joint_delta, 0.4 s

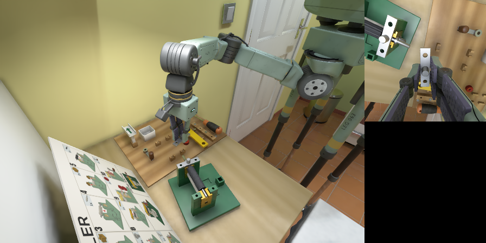R joints 36 107 -83 82 -75 101 16, 781 62 151, -1 -3 -100, 54 -84 2, 15. Torso joints 587. Base. Camera 895 455 532, -22 -75 -62, -96 29 -1

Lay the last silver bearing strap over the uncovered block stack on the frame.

R378532484437531507699485 B500500500
